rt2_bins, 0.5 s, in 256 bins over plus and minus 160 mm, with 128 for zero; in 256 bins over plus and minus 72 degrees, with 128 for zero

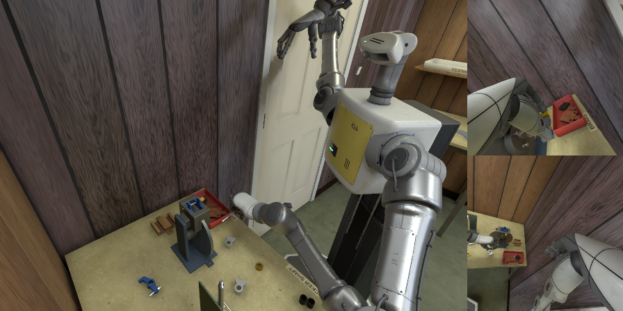R 256 -220 653, 0 0 -100, 100 0 0, 104, tips 9 -10 133, 25 112 135, 7 113 135, -11 113 131. L 489 31 152, 26 -41 -87, -59 65 -48, 1, tips 18 -38 122, 19 -64 123, 7 -48 68, -11 -46 61. Base. Camera 589 696 817, -10 -84 -53, -99 10 3

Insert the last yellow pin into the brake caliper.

0 128 128 128 128 128 128 0 128 128 128 128 128 128 128 128 128 128 128 128 157 122 173 118 116 123 255 128 128 128 128 128 128 128 128 128 128 128 128 128 128 128
